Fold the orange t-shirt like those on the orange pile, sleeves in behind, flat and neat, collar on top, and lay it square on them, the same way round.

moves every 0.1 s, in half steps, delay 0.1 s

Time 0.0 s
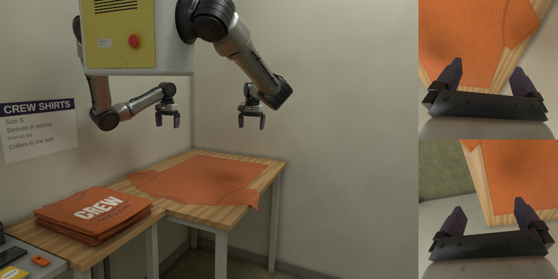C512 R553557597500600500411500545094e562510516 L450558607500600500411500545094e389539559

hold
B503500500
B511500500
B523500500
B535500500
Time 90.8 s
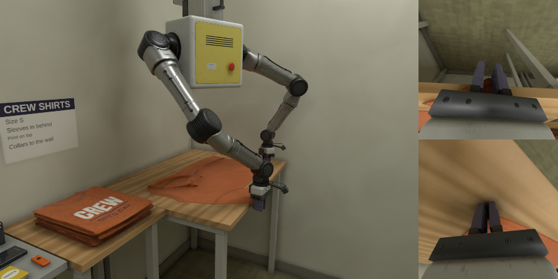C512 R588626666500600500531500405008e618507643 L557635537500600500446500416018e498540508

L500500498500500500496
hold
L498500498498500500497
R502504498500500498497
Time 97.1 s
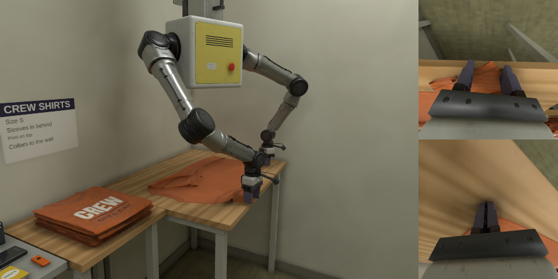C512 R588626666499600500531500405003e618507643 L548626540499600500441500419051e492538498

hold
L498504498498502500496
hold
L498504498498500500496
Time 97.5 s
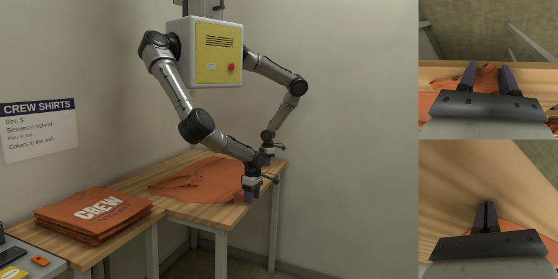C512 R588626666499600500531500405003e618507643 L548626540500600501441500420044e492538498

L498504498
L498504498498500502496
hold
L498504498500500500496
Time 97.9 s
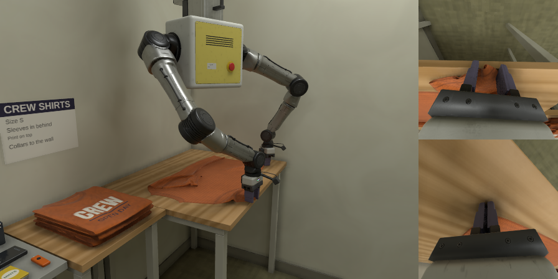C512 R588626666499600500531500405003e618507643 L549626540499600500441500419036e492538498

hold
L496504496498500500496
hold
L498504498498500502496
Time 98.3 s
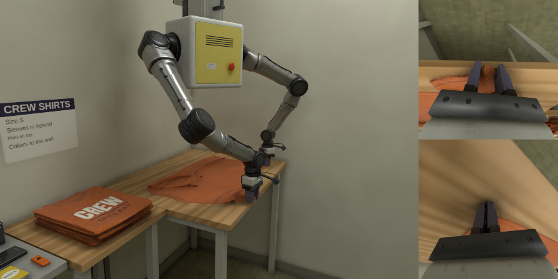C512 R588626666499600500531500405003e618507643 L549626540500600500441500419029e492538498

hold
L498504498500500500496
hold
L496504496498500500496
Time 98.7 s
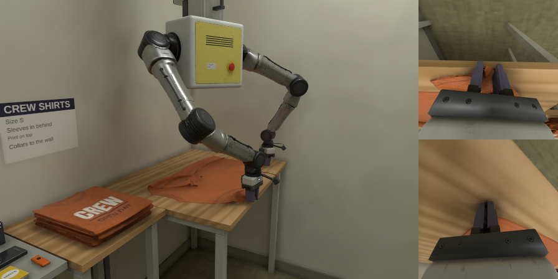C512 R588626666499600500531500405003e618507643 L549626540500600501441500419022e492538498

hold
L496504498498500500496
hold
L498504498500500502496
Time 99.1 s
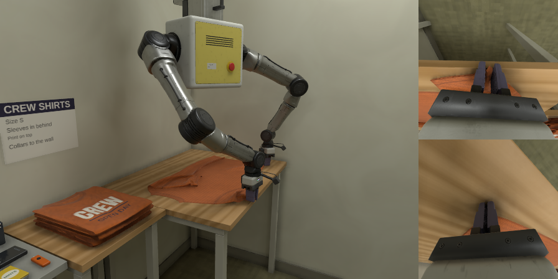C512 R588626666499600500531500405003e618507643 L549626540500600500441500419015e492538498

hold
L498504498500500500497
hold
L496504498498500500497
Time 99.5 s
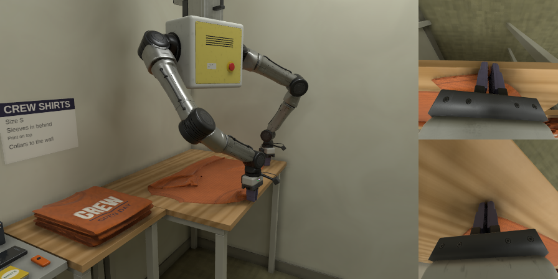C512 R588626666499600500531500405003e618507643 L549626540499600501441500419007e492538498

hold
hold
hold
hold
L498504498500500500505
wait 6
R500500498498498496500 L498494498498500500500
R500496498498498494500 L498482498496500498500
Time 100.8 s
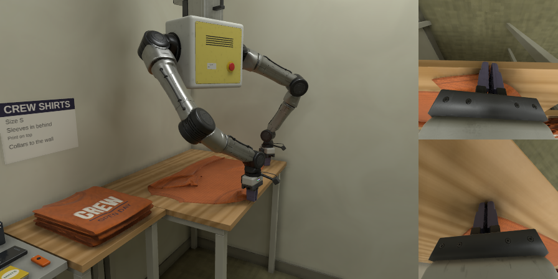C512 R588626666499600500531500405003e618507643 L549626540500600501441500419005e492538498

R500492500498500492500 L500466498496498494500e492492482
R498486502498500494500 L502452498496498492500
R496482504496500492500 L498440500496498492500
R494478504496500492500 L494432504494498492500
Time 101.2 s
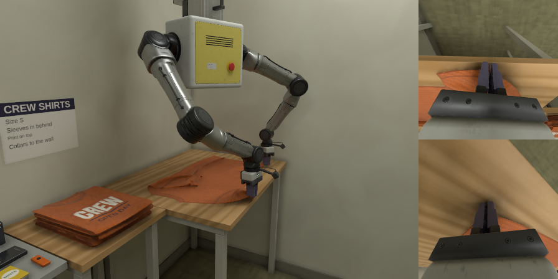C512 R587624666503600499531498405003e618506644 L548619540503600498442500419004e491536494

R490476506496500492500 L488430506494498490500
R488476506496500490500 L482430510494498490500e485484470
R486478508494500490500 L474434513494498490500
R484480508494500492500 L466436517494498490500
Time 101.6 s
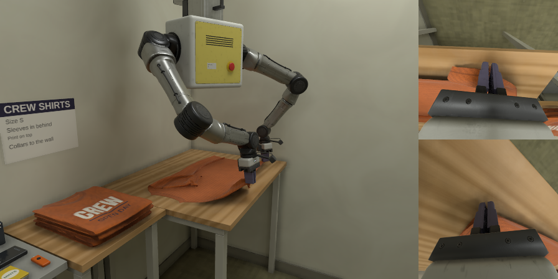C512 R586619667510599495531493405003e618504647 L546604541510599494443501418004e489532487

R482480510496500492500 L458442521494498490500
R480480510496500490500 L453446525494498490500
R476482513496500490500 L447452529494498490500
R476484515494500490500e490510516 L443456531494498490500
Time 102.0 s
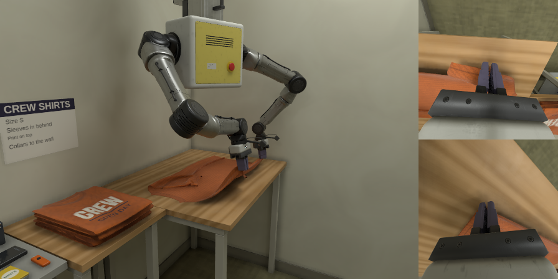C512 R582615668516598492530487406003e617503651 L538592545518598490444502417004e486530483

R476486515494500492500 L441462531494498490500
R474486515496500492500 L437466533494498490500e480518508
R472488515496500490500 L435472535494496490500e480524512
R470490517496500490500 L431478538494496490500
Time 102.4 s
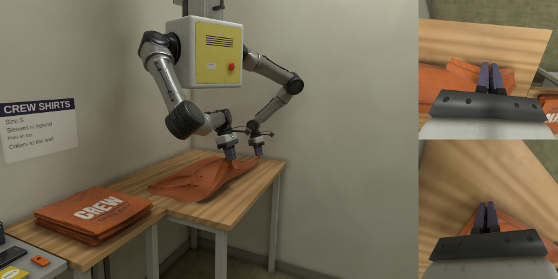C512 R577611671523597488529482406003e615505654 L525583552526596486446503416004e482531483

R470492517496500492500 L431486538494498492500
R472494515496500492500 L431490538494498490500
R470496517494500490500 L431498538494498490500
R470498517494500490500 L429502538494498490500
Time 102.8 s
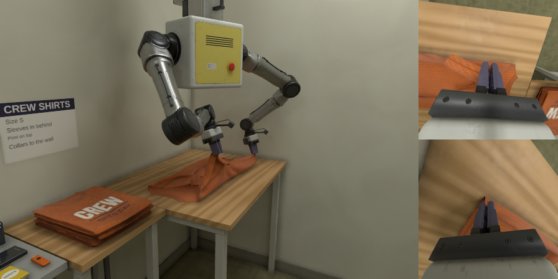C512 R570609675530594485528477407003e611511658 L509579560534592482448503415004e478539489

R470500517496500492500 L429508538494498490500
R472502515496500492500 L431514536494498490500
R472504515496500490500 L435520533492498492500
R472506515496500490500 L437524533492498492500
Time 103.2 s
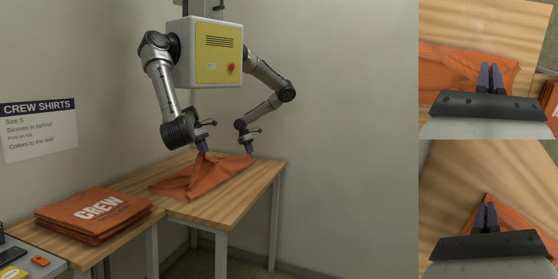C512 R565609678535592482526472408003e607516660 L496581567541589479449503414004e475544495

R474508513494500492500 L439530533494498490500e469532543
R476508513494500492500 L441534531494498490500
R476512513496500490500 L445540529494498492500e459528537
R478514512496500490500 L449542527494496492500e439528533
